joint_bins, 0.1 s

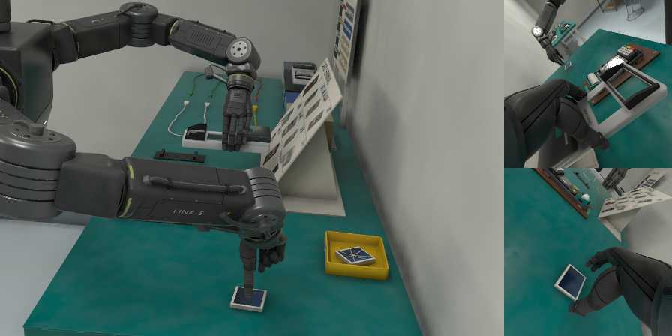R joints 95 67 -107 90 126 -57 -67, 511 -308 53, 3 0 -100, 26 97 0, 67, tips 13 -1 104, 20 79 105, 5 79 105, -8 34 56, -18 32 50. L joints 103 52 -108 90 134 -68 -70, 501 192 114, -3 -1 -100, 12 99 -1, 74, tips 13 6 105, 18 -82 106, 4 -80 106, -11 -80 104, -24 -89 85. Torso joints 577. Base. Camera 382 -1179 568, 12 93 -35, 99 -10 8

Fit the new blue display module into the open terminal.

125 127 128 128 127 131 128 214 128 128 128 128 128 128 128 128 128 128 128 128 128 128 128 128 128 128 128 128 128 128 184 128 128 128 128 128 128 128 128 128 128 128 128 128 128 128 128 128 128 128
